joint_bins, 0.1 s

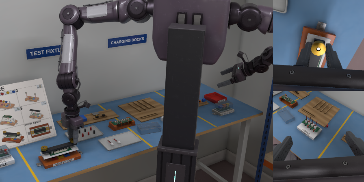R joints 1 82 -43 120 -20 21 -158, 347 -153 280, 21 83 -52, 97 -10 22, 110. L joints -19 84 -104 94 34 -9 -129, -104 478 83, 0 0 -100, -56 -83 0, 29. Torso joints 930. Base. Camera -1461 -111 922, 90 20 -38, 23 -97 2

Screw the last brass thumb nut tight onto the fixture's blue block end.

128 128 128 128 128 128 128 255 129 128 127 128 129 127 94 102 128 128 128 128
